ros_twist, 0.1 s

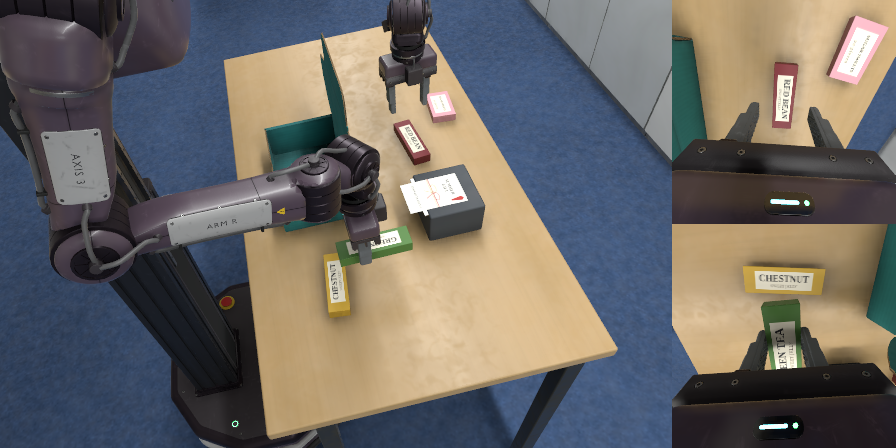R 313 -165 115, 0 0 -100, -2 100 0, 39. L 498 193 112, 0 0 -100, 100 9 0, 62. Base. Camera 246 -706 860, 3 63 -78, 98 -19 -11

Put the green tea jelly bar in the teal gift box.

right_twist: {linear: {x: -0.209, y: 0.168, z: -0.003}, angular: {x: 0.00, y: 0.00, z: 0.00}}
right_gripper: {position: 0.001}
left_twist: {linear: {x: 0.000, y: 0.000, z: 0.000}, angular: {x: 0.00, y: 0.00, z: 0.00}}
left_gripper: {position: 0.062}
cmd_vel: {linear: {x: 0.000, y: 0.000}, angular: {z: 0.00}}
